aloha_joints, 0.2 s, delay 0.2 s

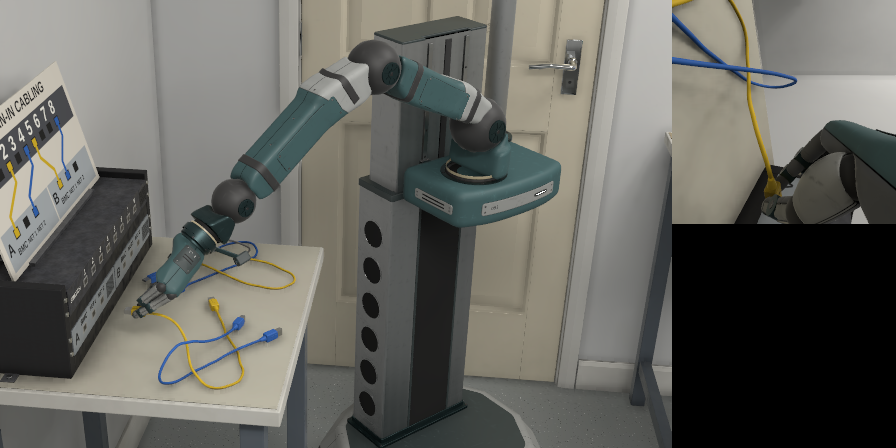R joints 87 53 73 -2 -58, 82 -782 74, -48 -52 -70, 72 -70 2, 2, tips 15 36 124, 16 59 125, 7 45 63. Torso joints 595. Base. Camera 1434 -1405 949, -71 54 -44, 60 80 1
[1.516, 0.921, 1.270, -0.043, -1.015, 0.02, 0.015, 0.036, 0.124, 0.016, 0.059, 0.125, 0.007, 0.045, 0.063, 0.595, 0.000, 0.000, 0.000]

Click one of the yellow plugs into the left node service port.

[1.520, 1.138, 0.893, 0.108, -1.010, 0.00, 0.017, 0.056, 0.116, 0.020, 0.037, 0.116, 0.006, 0.045, 0.062, 0.595, 0.000, 0.000, 0.000]
